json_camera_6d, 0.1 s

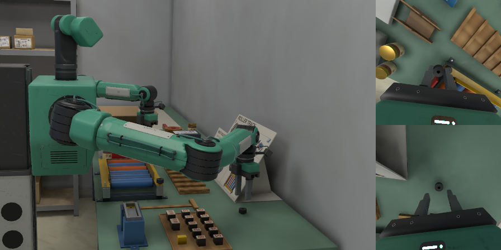R 191 240 1601, -3 98 19, 52 18 -83, 44. L -186 64 2100, -3 98 19, 59 17 -79, 27. Base. Camera 600, 3 -98 -19
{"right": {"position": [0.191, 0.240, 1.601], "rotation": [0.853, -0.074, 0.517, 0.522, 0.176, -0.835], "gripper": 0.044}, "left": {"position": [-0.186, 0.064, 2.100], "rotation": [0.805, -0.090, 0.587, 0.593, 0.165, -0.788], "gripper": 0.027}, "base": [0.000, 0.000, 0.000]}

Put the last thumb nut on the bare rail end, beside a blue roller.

{"right": {"position": [0.191, 0.241, 1.601], "rotation": [0.853, -0.075, 0.517, 0.521, 0.177, -0.835], "gripper": 0.044}, "left": {"position": [-0.201, 0.060, 2.119], "rotation": [0.756, -0.102, 0.647, 0.654, 0.157, -0.740], "gripper": 0.000}, "base": [0.000, 0.000, 0.000]}
